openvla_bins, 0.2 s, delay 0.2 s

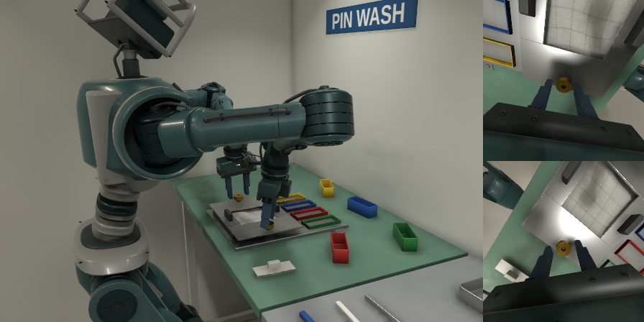R 67 148 1031, -10 92 37, 32 -33 89, 43. L -10 96 1232, 5 89 44, -93 21 -31, 43. Base. Camera 484, -4 -96 -27

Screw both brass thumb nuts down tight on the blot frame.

128 130 129 123 62 99 100 129 129 128 117 59 101 99 128 128 128
